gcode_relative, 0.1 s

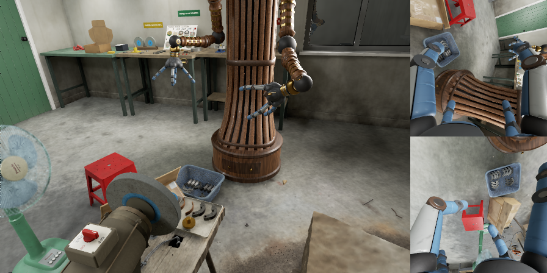R 250 -502 376, 15 -8 -99, 95 29 12, 74, tips 0 -47 179, 146 0 157, 0 47 179, -146 0 157. L 589 128 382, -33 -82 -47, 34 -57 75, 195, tips 0 110 179, 110 0 179, 0 -110 179, -110 0 179. Base. Camera 1934 289 858, -84 -29 -45, -30 95 -5

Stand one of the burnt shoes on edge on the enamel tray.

T1 G91 G1 X0.0 Y0.0 Z0.0 A0.0 B0.0 C0.0 S74.4
M100 (base) 11.0 25.7 2.1
